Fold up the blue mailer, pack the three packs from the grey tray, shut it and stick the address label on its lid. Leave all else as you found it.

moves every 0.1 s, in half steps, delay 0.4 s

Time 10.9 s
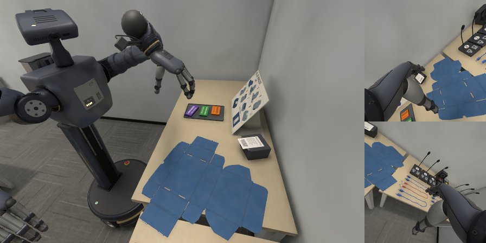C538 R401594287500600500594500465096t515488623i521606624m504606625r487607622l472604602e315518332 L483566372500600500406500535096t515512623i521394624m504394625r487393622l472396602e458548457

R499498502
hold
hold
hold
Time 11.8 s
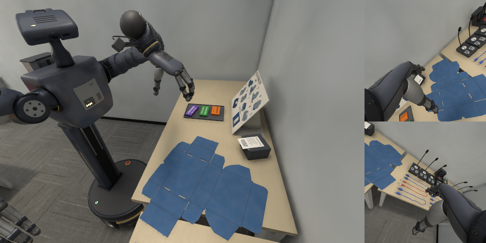C538 R399594286500600500593500463096t515488623i521606624m504606625r487607622l472604602e313518333 L483566370500600500407500537096t515512623i521394624m504394625r487393622l472396602e459548454

R547508508499490470500e485540463
R555504510498490465500e485552459
R563502509498492461500e488562453
R566500511498494456500e490570450
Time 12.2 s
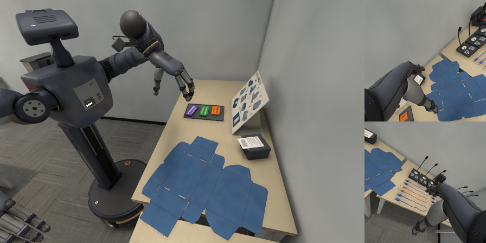C538 R405595287511599501594490468096t515488623i521606624m504606625r487607622l472604602e312521330 L483566370500600500407500537096t515512623i521394624m504394625r487393622l472396602e459548454

R567496509496498455500
R567496509495504457500
R566496511497510458500e508594448
R563498509497514462500e516600452
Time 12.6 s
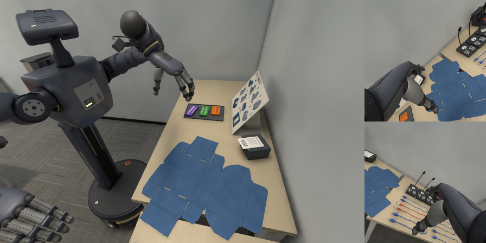C538 R419595289538593500590464475096t515488623i521606624m504606625r487607622l472604602e309532321 L483566370500600500407500537096t515512623i521394624m504394625r487393622l472396602e459549454

R560502510498518470500e525604455
R557508516501520476500e539604459
R553518523504522484500e545600465
R550524530504522493500
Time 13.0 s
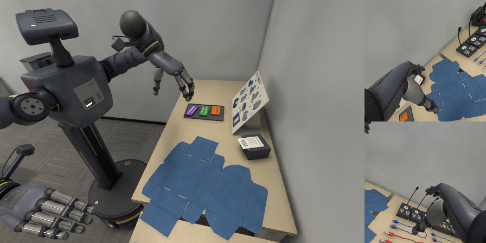C538 R435594291565576495572437473096t515488623i521606624m504606625r487607622l472604602e309550310 L482566370500600500407500537096t515512623i521394624m504394625r487393622l472396602e459548454

R545530539504520502500
R541536548504516509500e572590487
R537538559503510515500
R532536570503504520500
